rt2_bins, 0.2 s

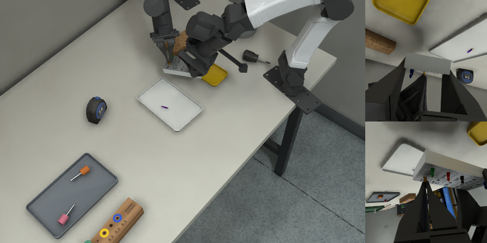R 335 24 100, 29 56 -78, -87 49 3, 4. L 283 105 93, 28 -55 -79, 87 49 -3, 60. Camera 814 806 1120, -30 -47 -83, -79 61 -5

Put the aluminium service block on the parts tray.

0 131 128 137 125 126 127 255 130 128 132 117 118 129 87
